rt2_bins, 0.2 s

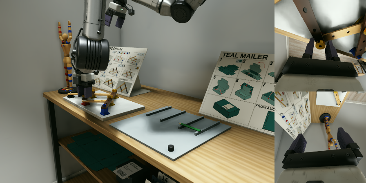R 494 237 396, 15 34 -93, -85 53 6, 94. L 282 366 68, 0 0 -100, -60 -80 0, 35. Camera -702 146 336, 97 -3 -25, -3 -100 -1

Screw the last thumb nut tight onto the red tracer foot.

0 128 128 128 128 128 128 0 128 128 128 127 128 182 254
